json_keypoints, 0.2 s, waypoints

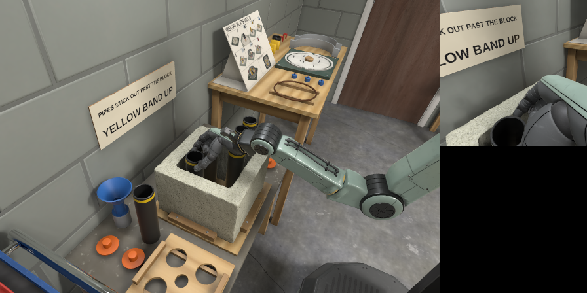R 764 95 215, 54 41 -73, 61 -79 0, 47, tips 20 11 149, 19 101 150, 8 53 87, -13 48 78. Base. Camera 416 674 800, 33 -71 -62, -89 -46 6
{"arm": {"points": [698.6, 45.4, 302.9, 743.6, 121.4, 215.2, 784.2, 68.5, 215.5], "thumb": [19.5, 10.9, 148.7], "index": [19.2, 100.8, 150.0], "middle": [8.0, 52.7, 86.9], "ring": [-13.3, 48.3, 77.9]}, "base": [0.0, 0.0, 0.000]}

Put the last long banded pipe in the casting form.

{"arm": {"points": [696.0, 43.2, 314.2, 740.9, 119.6, 226.7, 781.5, 66.7, 226.8], "thumb": [19.4, 11.2, 148.7], "index": [19.2, 100.5, 150.0], "middle": [8.0, 52.8, 89.6], "ring": [-13.3, 48.7, 79.6]}, "base": [0.1, 0.0, 0.000]}
